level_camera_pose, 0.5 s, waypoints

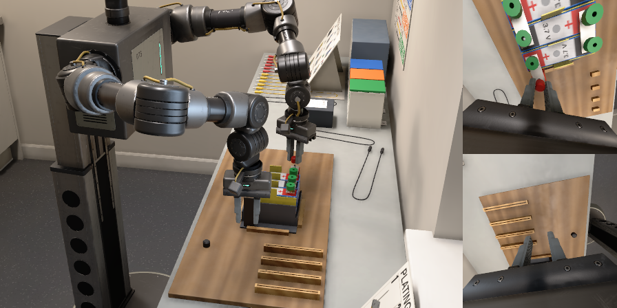R 33 821 1190, 0 100 0, -99 0 12, 31. L 183 850 1543, 0 100 0, -76 0 65, 19. Base. Camera 1009, 0 48 88, 100 1 0
R508705547500600500401500512031 L546712636500600500424500565019 B500500500

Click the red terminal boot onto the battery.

R508705548 L546713636500600500424500565000
